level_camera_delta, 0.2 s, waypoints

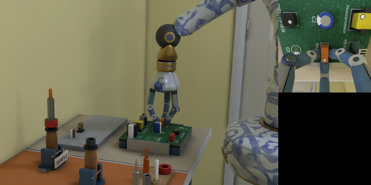R 82 404 1304, -3 100 -5, -69 2 72, 14, tips 0 -16 147, 13 8 147, -12 7 146. Base. Camera 455, 1 24 97, 100 -2 0

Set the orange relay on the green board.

R500499500500500500506t500496500i505502500m496502500 B500500500
